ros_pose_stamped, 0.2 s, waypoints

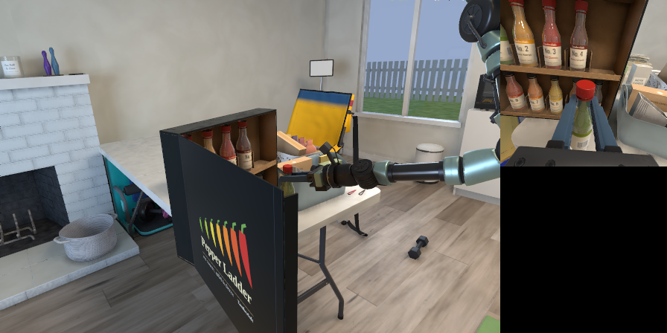R 446 238 932, 95 19 -24, 20 -98 0, 23. Camera -167 862 1271, 74 -58 -33, -63 -78 -5
pose: {position: {x: 0.4464, y: 0.2379, z: 0.9317}, orientation: {x: -0.783, y: -0.079, z: -0.614, w: 0.061}}
gripper: {position: 0.0231}

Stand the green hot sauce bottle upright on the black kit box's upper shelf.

pose: {position: {x: 0.4543, y: 0.2276, z: 0.9789}, orientation: {x: -0.761, y: -0.077, z: -0.642, w: 0.064}}
gripper: {position: 0.0000}
